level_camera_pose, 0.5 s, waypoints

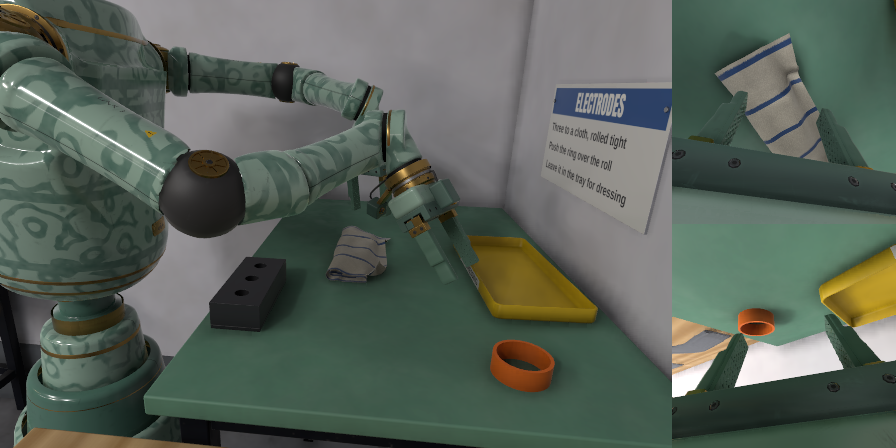R 177 233 568, 49 78 -38, 55 6 83, 83. L 77 237 883, 13 99 2, 67 -7 -74, 75. Base. Camera 1184, 1 30 95, 100 -3 0
R544558392549578462555506583083 L519559471513599502567493426075 B500500500

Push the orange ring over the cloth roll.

R555561367551559437578500563090 L511563456501599489596496473092
